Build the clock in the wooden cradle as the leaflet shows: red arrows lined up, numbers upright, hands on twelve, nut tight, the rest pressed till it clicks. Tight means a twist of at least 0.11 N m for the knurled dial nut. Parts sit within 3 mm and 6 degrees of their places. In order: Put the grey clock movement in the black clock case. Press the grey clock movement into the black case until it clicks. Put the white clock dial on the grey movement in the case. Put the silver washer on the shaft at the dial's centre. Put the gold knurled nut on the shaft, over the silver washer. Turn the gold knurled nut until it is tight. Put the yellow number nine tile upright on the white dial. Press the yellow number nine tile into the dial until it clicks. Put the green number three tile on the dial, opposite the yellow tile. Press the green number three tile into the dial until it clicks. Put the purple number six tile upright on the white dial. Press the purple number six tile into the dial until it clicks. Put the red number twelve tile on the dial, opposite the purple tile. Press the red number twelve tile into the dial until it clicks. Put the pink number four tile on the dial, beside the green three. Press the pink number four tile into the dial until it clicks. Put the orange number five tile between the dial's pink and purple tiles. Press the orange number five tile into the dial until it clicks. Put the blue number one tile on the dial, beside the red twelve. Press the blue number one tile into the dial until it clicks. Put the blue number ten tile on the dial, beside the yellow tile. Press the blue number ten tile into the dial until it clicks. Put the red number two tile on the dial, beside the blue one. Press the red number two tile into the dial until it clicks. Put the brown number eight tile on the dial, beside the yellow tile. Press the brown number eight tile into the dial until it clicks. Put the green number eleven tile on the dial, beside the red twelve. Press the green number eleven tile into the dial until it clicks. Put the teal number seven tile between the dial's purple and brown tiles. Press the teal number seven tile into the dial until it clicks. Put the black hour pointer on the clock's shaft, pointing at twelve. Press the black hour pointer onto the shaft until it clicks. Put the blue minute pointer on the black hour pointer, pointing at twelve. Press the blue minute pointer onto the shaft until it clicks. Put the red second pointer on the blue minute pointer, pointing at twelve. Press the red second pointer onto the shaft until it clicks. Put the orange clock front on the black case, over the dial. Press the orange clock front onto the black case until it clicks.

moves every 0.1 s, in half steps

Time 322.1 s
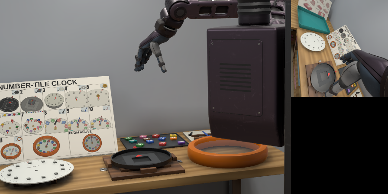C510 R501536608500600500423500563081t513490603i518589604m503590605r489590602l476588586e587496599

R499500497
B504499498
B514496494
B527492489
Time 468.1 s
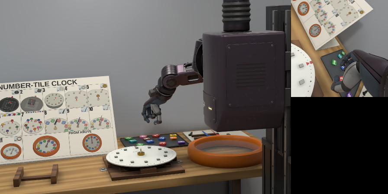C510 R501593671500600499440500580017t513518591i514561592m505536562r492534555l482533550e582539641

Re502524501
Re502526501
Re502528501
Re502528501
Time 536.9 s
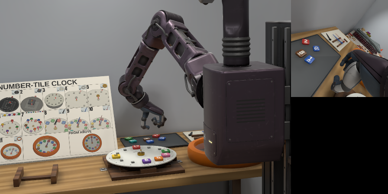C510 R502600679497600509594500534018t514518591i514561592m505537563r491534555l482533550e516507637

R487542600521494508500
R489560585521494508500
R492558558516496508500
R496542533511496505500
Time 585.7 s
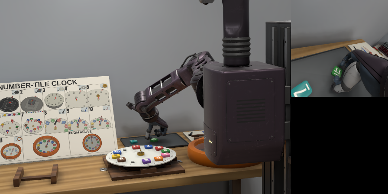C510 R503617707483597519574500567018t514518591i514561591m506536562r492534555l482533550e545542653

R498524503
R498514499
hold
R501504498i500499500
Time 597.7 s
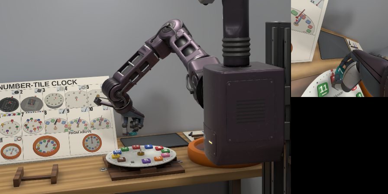C510 R483599658500600501557499582011t514522591i514556591m506537553r492535548l482535543e523515643

R502500376498558499500e415454444
R504502377497558501500e417456433
R504504377499560502500e420462428
R503514386499560502500e434488447
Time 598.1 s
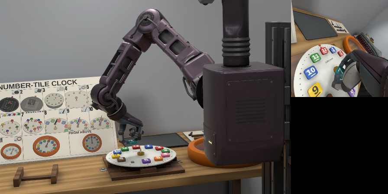C510 R483600633500600501585499552011t514522591i514556591m506537553r492535548l482535543e505506630

R501524397497556501500
R501528423497544501500
R500524451497528501500
R501514472497516501500
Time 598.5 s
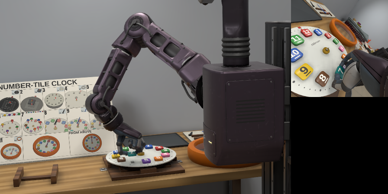C510 R484605616501600500597499523011t514522591i514556591m506537553r492535548l482535543e496509625

hold
hold
hold
hold
hold
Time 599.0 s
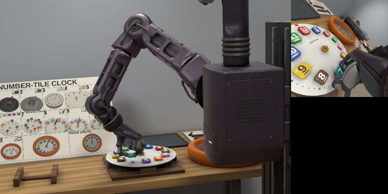C510 R484606616500600500598500521011t514522591i514556591m506537553r492535548l482535543e496509625

hold
hold
R503514499503502502500
R503526502505502503500
R502526501
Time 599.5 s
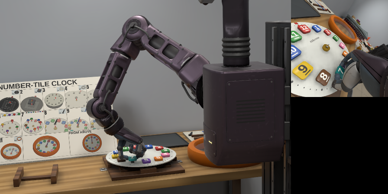C510 R484609616499600502598500520011t514522591i514556591m506537553r492535548l482535543e494511625

R500516500502500501500
R501508498
hold
hold
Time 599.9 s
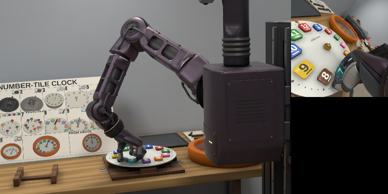C510 R484610616499600502598500520011t514522591i514555591m506537553r492535548l482535543e493512625

Rt501507498i501493497
Rt501500500i500499500
Rt500498500i500502500
Rt499495500i499505500
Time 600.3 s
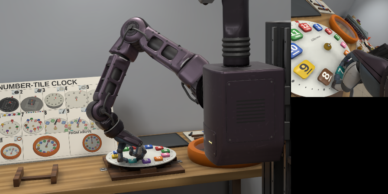C510 R484610616499600502598500520013t514521591i514556592m506537553r492535548l482535543e493512625

hold
hold
Rt500499500
Rt500501500
R501492498t500501500
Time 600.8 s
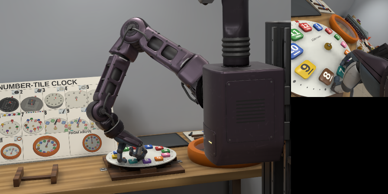C510 R484611616499600502598500520018t513518591i514560591m506537553r492535548l482535543e493512625

R501478498
R496474495502500501500i500501500m500500501r500500501l500500501
R486484489m500499505r500499503l500499503
R476496485t501500500m500500505
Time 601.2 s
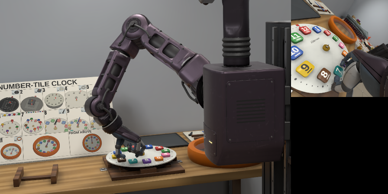C510 R482607615499600503598501520018t513518591i514561591m506537556r492534550l482534545e494510624

R478504486m500500505r500499506l501498503
R485508490m500500504r500500504l501499503
R493512496m500500504r500500503l501499502
R498514499r500500502
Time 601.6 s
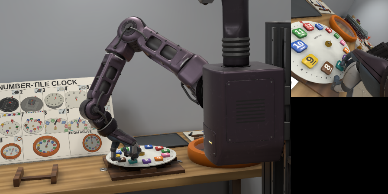C510 R479609614499600503598500520018t514518591i514561591m506537562r492534554l482533548e491511622

R501518498l500500501
R501518498l500500501
Ri499501503
Ri499502505l500500501
R497512501
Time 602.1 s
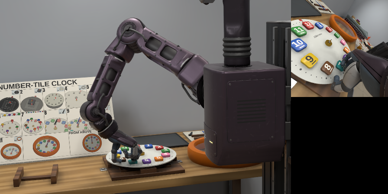C510 R480610613500600503598500520017t514518591i514559588m506537562r492533555l482532550e490513622

Ri499503506
R497510501
R497502501i499504507
R498488499i499505507
R508468495497500501500
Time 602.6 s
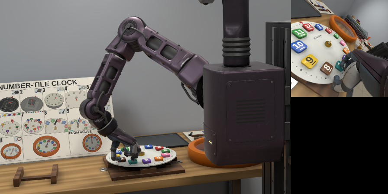C510 R479608614499600503598500520018t514518591i514560593m506537562r492533555l482532550e491511622

R520452491496500500500i499505503
R524452489496500500500i500499498
R521468489497500498500i500497496
R513484494
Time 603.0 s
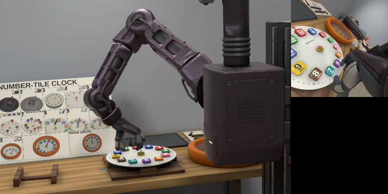C510 R484600612500600500598500520019t514518591i513561593m506537562r492533555l482532550e497506624

hold
Ri500500499
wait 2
R507494511t500502499i501497499
R515486528t501511497i502488496m500500498r500501498l500501499
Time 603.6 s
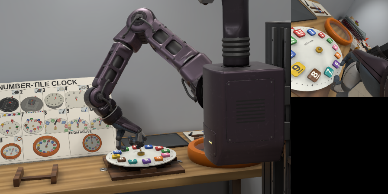C510 R484599613501600500598499520018t514518591i514560591m506537562r492533555l482532550e499505624

R530482557t500505499i500495499m499500500r500500499l500501500e550486526
R543482579t501514496i502489496m500500498r500500498l500500498e555474518
R552486594t500496501i499505502m500500501r500500501l500500501e559476518
R555490601t500494502e561486524
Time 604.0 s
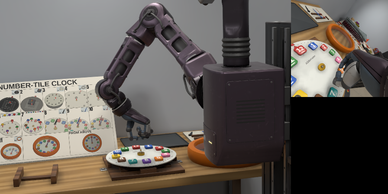C510 R492596628500600499598500520002t515529588i516551589m505537561r492534554l482533549e510501629

R555498601e558496527
R556500603e550498522
R556500603e531492507
R554498605503502499500e523496505
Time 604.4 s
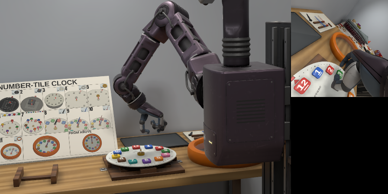C510 R503596649500600499598500520014t514521591i514558591m505537562r492534555l482533550e520500633

R553496604e525506513
R553498604e529514521
R556498603
R556500603
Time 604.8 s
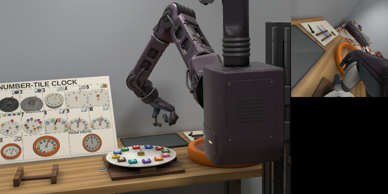C510 R514596670500600499598500519014t514521591i514558591m505537562r492534555l482533550e526502637

R554498602
R553498604
R554498605
R553502604
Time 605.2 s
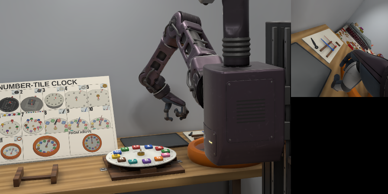C510 R524596689500600499598500519014t514521591i514558591m505537562r492534555l482533550e531509642

R553512600
R551528596
R542550583
R536566567
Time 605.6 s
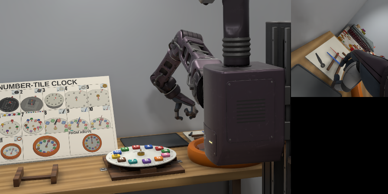C510 R534600709500600499598500519014t514521591i514558591m505537562r492534555l482533550e533526649

R522560544
R513542525
R506520509
R502506501502502501500
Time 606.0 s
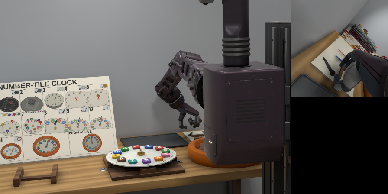C510 R539611718500600499598500519014t514521591i514558591m505537562r492534555l482533550e532540652

hold
R499498497500500500500
hold
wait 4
R498498496
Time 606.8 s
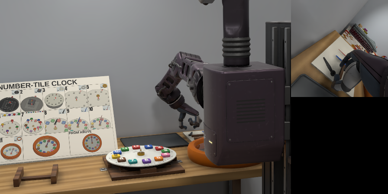C510 R539611718500600499598500518014t514521591i514558591m505537562r492534555l482533550e532541652

hold
hold
hold
R500508496
R502518497
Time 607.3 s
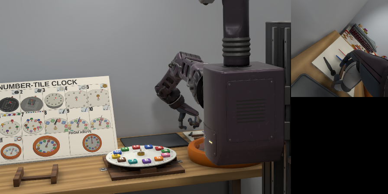C510 R539612718500600500598500518014t514521591i514558591m505537562r492534555l482533550e532541652

R502528497
R499532497
R499524497
R500514496
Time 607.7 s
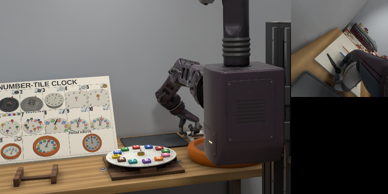C510 R539617718500600499598500518014t514521591i514558591m505537562r492534555l482533550e531547652

R500504496
hold
Ri500501501
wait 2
Rt499500500
Rt500505500i500496501
